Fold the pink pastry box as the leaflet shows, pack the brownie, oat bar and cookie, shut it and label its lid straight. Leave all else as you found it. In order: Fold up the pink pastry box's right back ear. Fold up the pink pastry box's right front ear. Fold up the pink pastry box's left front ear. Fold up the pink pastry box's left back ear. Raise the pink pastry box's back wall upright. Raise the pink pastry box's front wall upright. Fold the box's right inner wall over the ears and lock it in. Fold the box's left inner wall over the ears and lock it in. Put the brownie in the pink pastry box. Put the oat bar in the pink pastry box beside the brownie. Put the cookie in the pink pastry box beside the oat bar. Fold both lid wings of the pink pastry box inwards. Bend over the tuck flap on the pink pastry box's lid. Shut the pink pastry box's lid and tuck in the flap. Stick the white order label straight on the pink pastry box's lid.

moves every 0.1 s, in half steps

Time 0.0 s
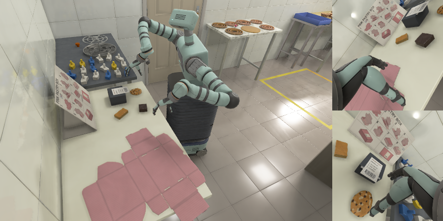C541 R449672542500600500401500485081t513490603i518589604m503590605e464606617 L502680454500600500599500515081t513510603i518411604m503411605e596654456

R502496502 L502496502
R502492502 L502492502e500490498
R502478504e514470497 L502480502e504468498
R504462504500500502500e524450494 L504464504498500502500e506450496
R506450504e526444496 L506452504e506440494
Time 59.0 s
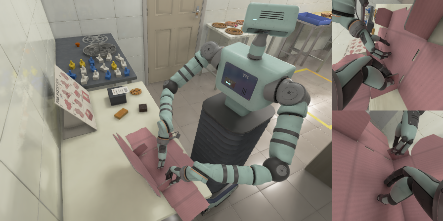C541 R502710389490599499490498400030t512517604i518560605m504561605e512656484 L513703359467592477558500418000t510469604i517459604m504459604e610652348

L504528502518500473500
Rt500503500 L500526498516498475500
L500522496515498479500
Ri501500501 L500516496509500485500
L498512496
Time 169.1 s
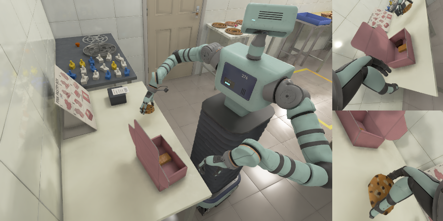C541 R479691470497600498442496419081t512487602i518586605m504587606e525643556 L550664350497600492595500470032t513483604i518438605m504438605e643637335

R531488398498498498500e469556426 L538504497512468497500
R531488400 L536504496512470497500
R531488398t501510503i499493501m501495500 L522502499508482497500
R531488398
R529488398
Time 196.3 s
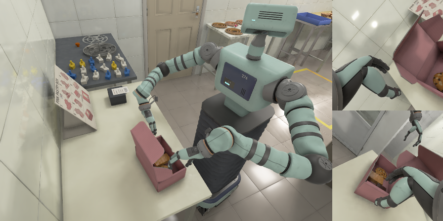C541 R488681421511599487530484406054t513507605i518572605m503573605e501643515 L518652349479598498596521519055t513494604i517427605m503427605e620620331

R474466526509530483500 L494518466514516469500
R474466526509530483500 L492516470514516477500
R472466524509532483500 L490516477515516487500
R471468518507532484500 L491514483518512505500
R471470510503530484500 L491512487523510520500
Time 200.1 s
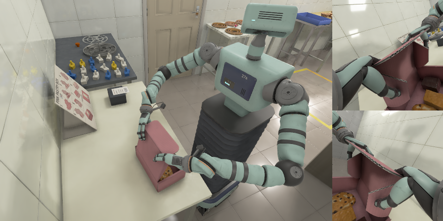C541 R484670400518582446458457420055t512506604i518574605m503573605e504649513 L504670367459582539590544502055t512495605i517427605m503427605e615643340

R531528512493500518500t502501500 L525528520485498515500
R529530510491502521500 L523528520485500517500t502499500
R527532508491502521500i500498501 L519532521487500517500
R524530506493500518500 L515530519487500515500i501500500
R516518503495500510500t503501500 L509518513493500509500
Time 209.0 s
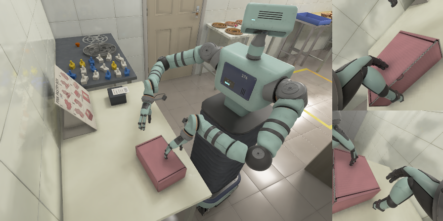C541 R481671419503595470464473411065t513501604i518578605m503578606e501639526 L517690392499600500585501552077t512504604i518417605m504413605e589636350

L504456500m499505501
L502420500
L502408500m500501500
L502406500
L502406500e485438489
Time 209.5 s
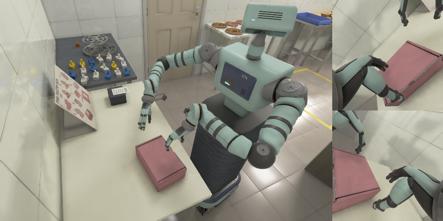C541 R481671419503595470464473411065t513501604i518578605m503578606e501639526 L517671391499600500585501552075t512504604i518417605m503417606e587627347

L502406500
L504406500
L504414500
L502450500
hold
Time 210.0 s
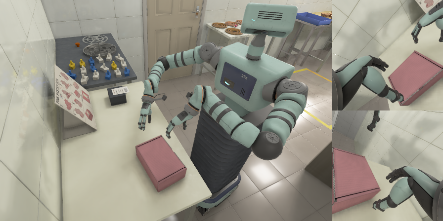C541 R481671419503595470464473411065t513501604i518578605m503578606e501639526 L517650392499600500585501552075t512505604i518417605m503417606e584611345

hold
hold
hold
B499499500
B494492498
L504496502 B485481495
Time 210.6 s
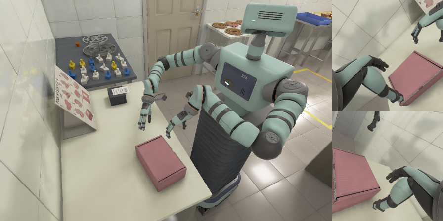C541 R481671420503595470464473411065t513501604i518578605m503578606e501639528 L517650392500600501585500552075t512505604i518417605m503417606e584611347

B477469493
B471461491
B467457490
B467458490
B472464491
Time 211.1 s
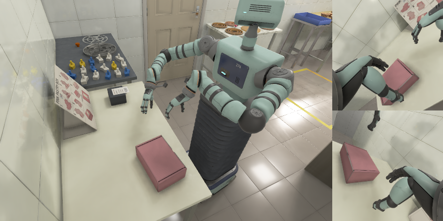C541 R481670453502595469461472412065t513501604i518578605m503578606e506639557 L516649424499600499587501549075t512505604i518417605m503417606e582611374

B479473493
B488484496
hold
hold
hold
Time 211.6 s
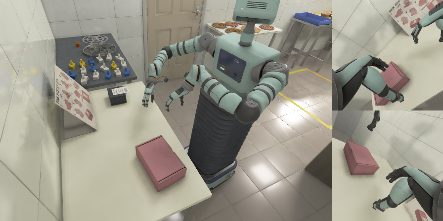C541 R482671463502595470460473413065t513501604i518578605m503578606e507639567 L516650433500600500588500548075t512505604i518417605m503417606e582612384

hold
hold
hold
hold
hold
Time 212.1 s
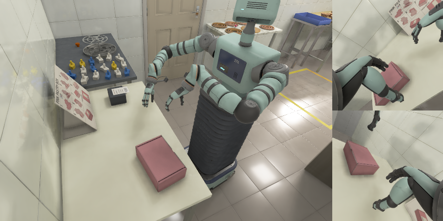C541 R482671464502595469459473413065t513501604i518578605m503578606e507639568 L516650434499600500588501548075t512505604i518417605m503417606e581611384

hold
hold
R502500502 L504500502
R502512502e496510498 L502512502e496500498
R504528500e490522499 L502528500e494504494
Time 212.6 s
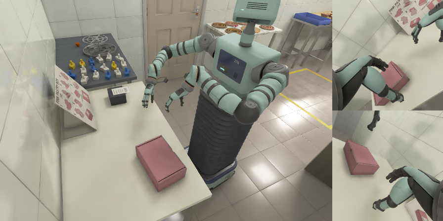C541 R482672463502595470460473413065t513501604i518578605m503578606e507639568 L516652434500600500588500548075t512505604i518417605m503417606e581611384

R502542500e488536499 L502540500e489516493
R500550498e490544499 L500550498e489526493
R500546498500500498500e490542499 L500548498502500498500e489528493
R504540500e490540499 L502540500e487526493
R506536502e490540501 L504534502e487526493
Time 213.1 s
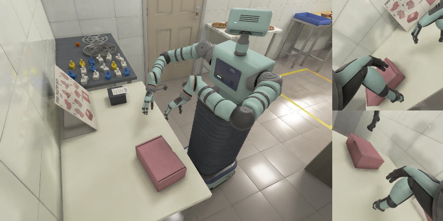C541 R481686463503595470459474413065t513501604i518578605m503578606e505651569 L516665433501600501588499548075t512505604i518417605m503417606e578618382

R504536502e490540499 L504536502e487528493
R502536500e488538499 L504536500e487526493
R502536498e488540499 L502536500e487524493
R502532500e488538499 L502532500e486520495
R502524500500500502500e486532501 L504524500498500502500e488512495
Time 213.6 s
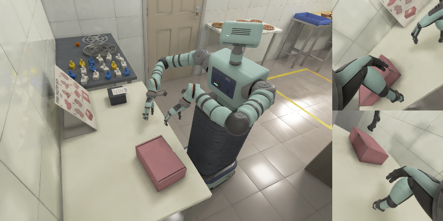C541 R481697463503595470459473413065t513501604i518578605m503578606e502661569 L516676433500600501588499548075t512505604i518417605m503417606e574624380

R504512500e486524501 L506514500e490502497
R504498500e490510501 L504500502e494492500
L504494502
hold
hold
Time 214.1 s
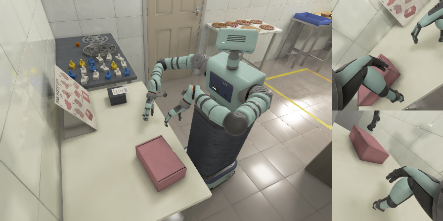C541 R482698463502595470459473413065t513501604i518578605m503578606e500664570 L516678434499600500588501548075t512505604i518417605m503417606e573623380

hold
R495498516498514506500t500505500i500496500m500496500
R490496533497528512500t500511500i500491500m500491500
R489494539495534514500t500513500i500488500m500488500
R487494539495534514500t500512500i500488500m500488500
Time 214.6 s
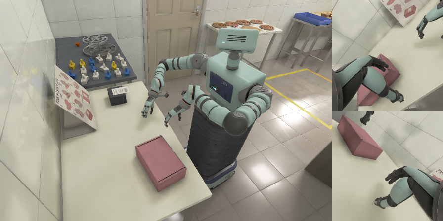C541 R479698469490594468447468421048t513510604i518570605m503570606e504668575 L516678434500600500588500548075t512505604i518417605m503417606e573623380

R487494539497534514500t500511500i500488500m500487500
R486494537497534514500t500501500i500498500m500499499
R486494537497536516500t500507499i499494499m500497499
R486494537497536516500t499500500i500497500m500497500
R488494537497534514500t500503500i500496500
